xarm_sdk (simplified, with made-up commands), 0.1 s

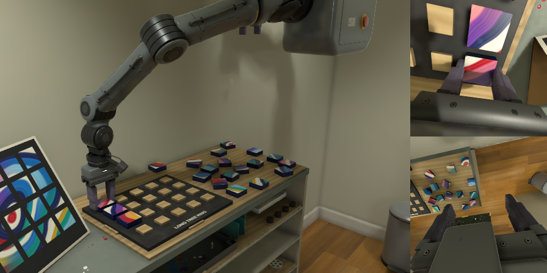R 407 -157 508, 0 0 -100, 0 -100 0, 94. L 362 628 39, 0 0 -100, 0 100 0, 49. Base. Camera -545 1195 577, 63 -71 -31, -75 -66 1
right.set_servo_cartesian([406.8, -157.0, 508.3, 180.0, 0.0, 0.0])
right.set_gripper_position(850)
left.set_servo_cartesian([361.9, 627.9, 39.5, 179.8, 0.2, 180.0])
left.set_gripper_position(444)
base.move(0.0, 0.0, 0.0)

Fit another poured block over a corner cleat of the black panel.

left.set_servo_cartesian([361.8, 627.9, 39.6, 179.8, 0.2, 180.0])
left.set_gripper_position(580)
base.move(0.0, 0.1, 0.0)
